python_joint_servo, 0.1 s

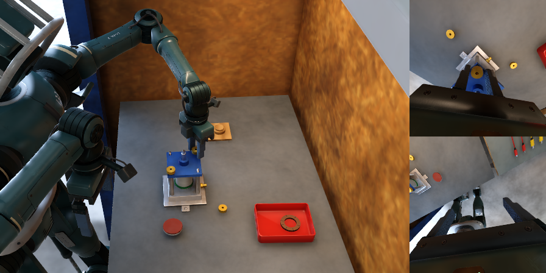R joints 132 53 -95 125 -53 98 -106, 299 -186 366, 0 0 -100, 0 -100 0, 110. L joints 101 58 -111 113 -89 77 -80, 417 261 136, -1 0 -100, 73 -69 0, 34. Torso joints 448. Base. Camera 610 -768 1105, -12 74 -66, 98 17 2
right.servo_j([2.309, 0.927, -1.666, 2.185, -0.921, 1.718, -1.856])
right.gripper.move(0.110)
left.servo_j([1.768, 1.019, -1.941, 1.965, -1.547, 1.348, -1.404])
left.gripper.move(0.034)
torso.move(0.448)
base.move(0.000, 0.000, 0.000)

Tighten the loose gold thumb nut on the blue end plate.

right.servo_j([2.311, 0.926, -1.665, 2.181, -0.918, 1.721, -1.857])
left.servo_j([1.786, 1.012, -1.960, 1.966, -1.541, 1.345, -0.904])
torso.move(0.446)
